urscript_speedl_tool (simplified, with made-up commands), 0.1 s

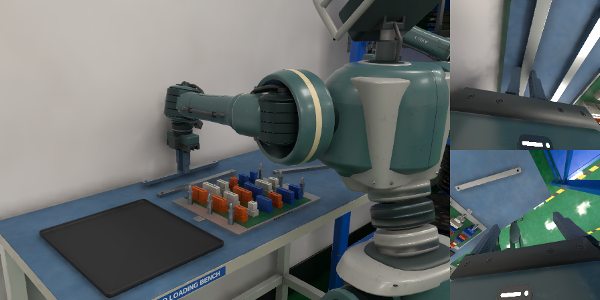R 483 212 1336, 1 100 0, 94 0 35, 110. L -130 459 1312, 0 100 0, 69 0 -72, 18. Base. Camera 483, 0 29 96, 100 -1 0

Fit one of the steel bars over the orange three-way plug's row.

right: speedl(in_tool([0.000, 0.000, 0.000, 0.00, 0.00, 0.00]), a=5)
right: rq_move(0)
left: speedl(in_tool([-0.001, 0.010, -0.172, 0.00, 0.00, 0.00]), a=5)
left: rq_move(255)
set_base([0.000, 0.000, 0.00])
